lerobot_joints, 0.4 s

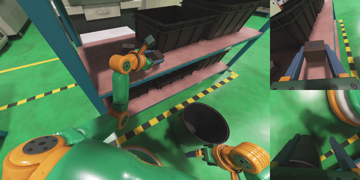R joints -15 50 5 143 56 -113 39, 218 -246 275, 0 0 -100, 0 100 0, 80. L joints 44 -14 -3 113 11 -88 149, 529 38 546, 86 -42 -30, -50 -81 -30, 50. Torso joints 220. Camera 125 22 782, 59 19 -78, 30 -95 0
{"right_j1.pos": -14.5, "right_j2.pos": 50.3, "right_j3.pos": 5.0, "right_j4.pos": 143.0, "right_j5.pos": 55.7, "right_j6.pos": -112.5, "right_j7.pos": 38.9, "right_grip.pos": 100, "left_j1.pos": 43.8, "left_j2.pos": -13.7, "left_j3.pos": -2.8, "left_j4.pos": 113.1, "left_j5.pos": 11.3, "left_j6.pos": -87.7, "left_j7.pos": 149.3, "left_grip.pos": 62, "t1.pos": 219.6}

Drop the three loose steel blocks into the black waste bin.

{"right_j1.pos": -14.5, "right_j2.pos": 50.3, "right_j3.pos": 5.2, "right_j4.pos": 143.1, "right_j5.pos": 55.9, "right_j6.pos": -112.7, "right_j7.pos": 39.0, "right_grip.pos": 100, "left_j1.pos": 35.2, "left_j2.pos": -14.5, "left_j3.pos": -17.1, "left_j4.pos": 110.5, "left_j5.pos": 15.7, "left_j6.pos": -74.9, "left_j7.pos": 151.1, "left_grip.pos": 50, "t1.pos": 218.9}
